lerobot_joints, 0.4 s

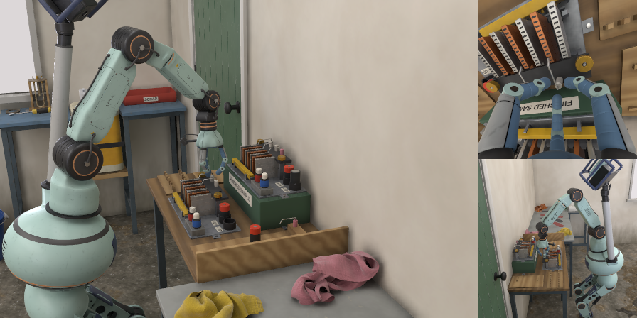R joints -20 17 108 -15 49 -11, 413 114 104, 0 -14 -99, 75 65 -9, 27, tips 0 -21 147, 19 11 147, -19 10 146. Torso joints 214. Base. Camera -87 -1645 782, 31 89 -33, 94 -33 -1
{"j1.pos": -19.5, "j2.pos": 17.1, "j3.pos": 108.2, "j4.pos": -15.0, "j5.pos": 48.8, "j6.pos": -11.4, "grip.pos": 19, "thumb_x.pos": 0.0, "thumb_y.pos": -21.2, "thumb_z.pos": 146.7, "index_x.pos": 18.6, "index_y.pos": 10.6, "index_z.pos": 146.9, "middle_x.pos": -18.7, "middle_y.pos": 10.5, "middle_z.pos": 146.0, "t1.pos": 214.0, "forward.pos": 0.0, "left.pos": 0.0, "turn_left.pos": 0.0}

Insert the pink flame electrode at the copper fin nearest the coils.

{"j1.pos": -19.6, "j2.pos": 15.7, "j3.pos": 107.5, "j4.pos": -14.5, "j5.pos": 50.9, "j6.pos": -12.0, "grip.pos": 19, "thumb_x.pos": 0.0, "thumb_y.pos": -22.0, "thumb_z.pos": 146.7, "index_x.pos": 17.6, "index_y.pos": 10.6, "index_z.pos": 146.9, "middle_x.pos": -18.7, "middle_y.pos": 11.1, "middle_z.pos": 146.0, "t1.pos": 214.0, "forward.pos": 0.0, "left.pos": 0.0, "turn_left.pos": 0.0}
